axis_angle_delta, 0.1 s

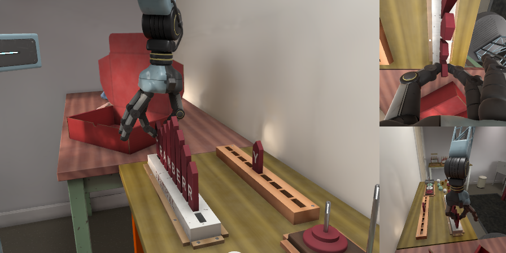R 369 443 113, -5 -6 -100, -63 -77 8, 5, tips 0 -13 175, 30 97 176, 0 15 177, -30 94 176. Base. Camera 933 -273 385, -52 80 -28, 84 54 -3

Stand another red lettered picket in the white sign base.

position: -0.1 0.0 -0.6; rotation: -0.76 0.34 -0.56 0.1; gripper: 0.0; thumb: 0.0 2.5 -1.4; index: 0.0 0.0 0.0; middle: 0.0 -4.0 -2.4; ring: 0.0 0.0 0.0
base: 0.0 0.0 0.0
